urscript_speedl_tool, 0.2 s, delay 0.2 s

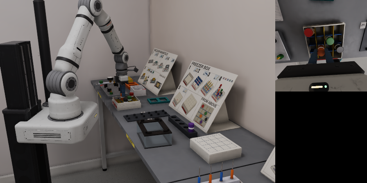R -104 489 1612, -1 100 0, 31 0 -95, 24. Base. Camera 1410, -1 28 96, 100 3 0

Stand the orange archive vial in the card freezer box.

speedl(in_tool([0.000, 0.000, 0.023, 0.00, 0.00, 0.00]), a=5)
rq_move(210)
set_base([0.000, 0.000, 0.00])
